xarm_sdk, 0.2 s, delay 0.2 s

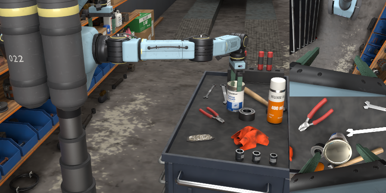R 347 -693 1033, -1 0 -100, 96 27 -1, 110. L 453 -12 1251, 0 0 -100, 0 100 0, 110. Camera -1416 -724 1709, 89 24 -39, 24 -97 -4
right.set_servo_cartesian([347.0, -693.4, 1033.0, -179.6, -0.1, 105.4])
right.set_gripper_position(850)
left.set_servo_cartesian([452.8, -12.5, 1250.5, -180.0, 0.0, -179.9])
left.set_gripper_position(850)

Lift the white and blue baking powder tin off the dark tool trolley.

right.set_servo_cartesian([346.7, -693.4, 1030.4, -179.6, 0.0, 105.4])
left.set_servo_cartesian([452.9, -12.4, 1250.4, -180.0, -0.1, -179.9])
